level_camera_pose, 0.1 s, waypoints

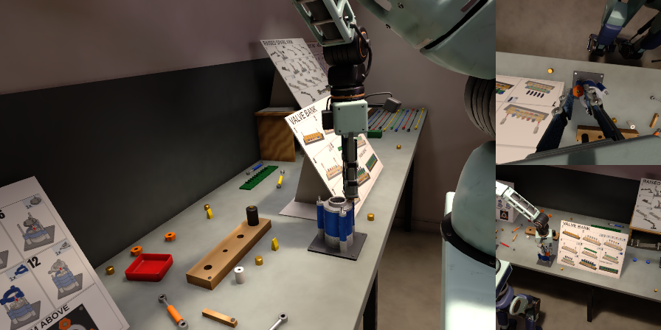R 186 283 645, 1 100 -1, -16 -1 -99, 24. Base. Camera 411, -4 31 95, 99 12 0
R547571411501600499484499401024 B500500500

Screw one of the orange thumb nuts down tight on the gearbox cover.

R547571411501600499458499409009
